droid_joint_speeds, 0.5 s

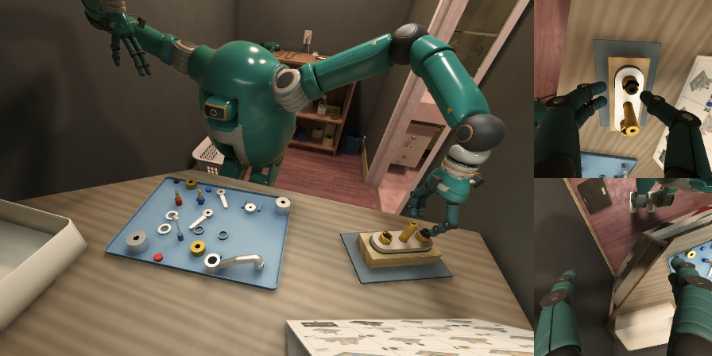R joints 114 88 -46 126 133 -111 -14, 291 -241 310, 0 0 -100, 0 100 0, 126, tips 0 -75 146, 12 74 147, -12 74 147. L joints 68 136 -90 88 -53 63 -1, 192 717 118, 5 5 -100, 77 63 7, 46, tips 0 33 145, 12 -31 147, -12 -30 146. Torso joints 447. Base. Camera 753 580 545, -67 -39 -63, -55 83 7

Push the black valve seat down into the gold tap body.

[0.00, 0.00, 0.00, 0.00, -0.01, 0.00, 0.00, 0.00, 0.000, 0.000, 0.000, 0.000, 0.000, 0.000, 0.000, 0.000, 0.000, 0.11, 0.32, -0.26, 0.50, -0.18, -0.64, 0.10, 0.61, 0.000, 0.000, 0.000, 0.000, 0.000, 0.000, 0.000, 0.000, 0.000, 0.001, 0.000, 0.000, 0.000]
